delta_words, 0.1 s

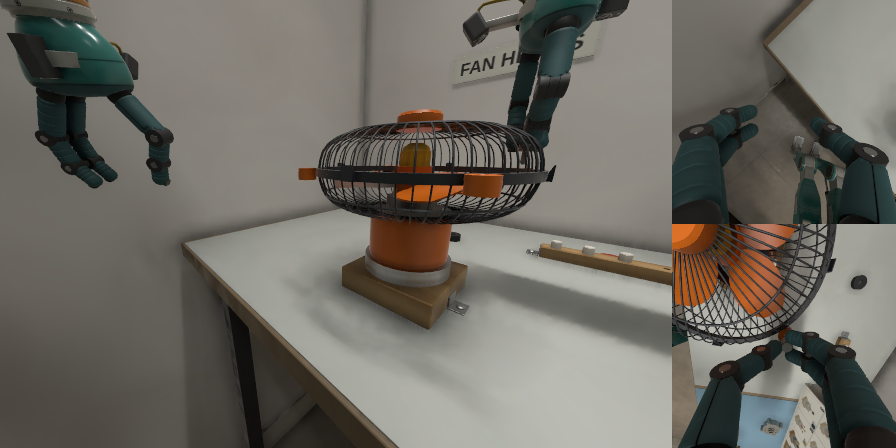R 217 -26 269, 0 100 1, 49 -1 87, 2, tips 0 -10 145, 12 9 147, -12 8 146. L -267 16 295, -3 96 27, 100 2 1, 58, tips 0 38 146, 12 -37 147, -12 -37 146. Base. Head 15 16. Camera 165, 0 27 96, 100 0 0

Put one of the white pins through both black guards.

R down 10 tipaway 0 close 2t500508496i500493497m500494498 L tipaway 0 open 1t500500500i500500500m500500500 B500500500
